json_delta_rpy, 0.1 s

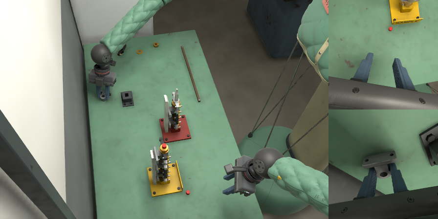R 942 -229 780, 13 32 -94, -92 39 0, 27. L 564 349 940, 39 -15 -91, -35 -94 0, 40. Base. Camera 856 728 1981, -12 -56 -82, -98 20 0

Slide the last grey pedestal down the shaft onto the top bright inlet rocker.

{"right": {"position": {"x": 0.1, "y": 0.2, "z": 8.8}, "grip": 0.18}}
